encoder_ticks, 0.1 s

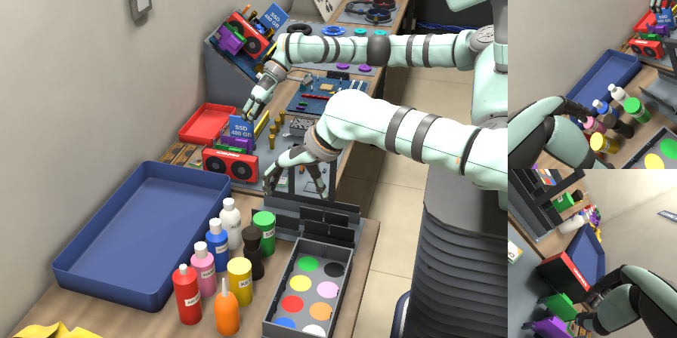R joints 84 33 -46 76 93 -66 -12, 655 21 132, 35 10 -93, 21 96 18, 16, tips 13 25 105, 18 54 106, 3 54 105. L joints 70 128 -47 123 -91 66 -172, 425 408 233, -6 0 -100, -100 -1 6, 81, tips 13 10 103, 18 -89 104, 3 -90 105. Torso joints 159. Base. Camera 216 1151 841, 30 -76 -58, -94 -34 -4
3006,2428,1519,2918,3106,1300,1915,16,13,25,105,18,54,106,3,54,105,2847,3507,1514,3446,1018,2804,86,81,13,10,103,18,-89,104,3,-90,105,159,0,0,2048

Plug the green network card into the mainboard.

3052,2349,1530,2779,3153,1291,1745,16,13,25,105,18,54,106,3,54,105,2847,3507,1514,3446,1018,2804,86,81,13,10,103,18,-89,104,3,-90,105,159,0,0,2048
